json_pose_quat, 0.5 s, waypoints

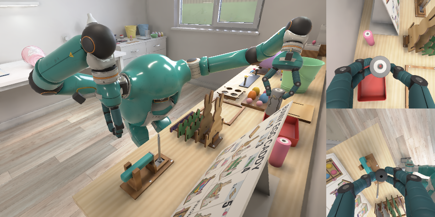R 467 -366 961, 1 0 -100, -100 9 -1, 18, tips 0 -18 145, 12 17 146, -12 17 147. L 617 187 975, 18 -43 -88, -94 -33 -3, 33, tips 0 25 145, 12 -25 147, -12 -25 147. Base. Camera 883 -472 1261, -73 46 -50, 55 84 -3
{"right": {"position": [0.467, -0.366, 0.961], "rotation": [0.004, -0.674, 0.739, -0.002], "gripper": 0.018, "thumb": [0.000, -0.018, 0.145], "index": [0.012, 0.017, 0.146], "middle": [-0.012, 0.017, 0.147]}, "left": {"position": [0.617, 0.187, 0.975], "rotation": [0.127, 0.788, -0.566, 0.206], "gripper": 0.033, "thumb": [0.000, 0.025, 0.145], "index": [0.012, -0.025, 0.147], "middle": [-0.012, -0.025, 0.147]}, "base": [0.000, 0.000, 0.000]}

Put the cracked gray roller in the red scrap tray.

{"right": {"position": [0.468, -0.366, 0.961], "gripper": 0.004, "thumb": [0.000, -0.007, 0.141], "index": [0.012, 0.007, 0.143], "middle": [-0.012, 0.006, 0.143]}, "left": {"position": [0.631, 0.267, 0.924], "rotation": [0.128, 0.785, -0.572, 0.203], "gripper": 0.018, "thumb": [0.000, 0.012, 0.141], "index": [0.012, -0.014, 0.144], "middle": [-0.012, -0.015, 0.144]}}
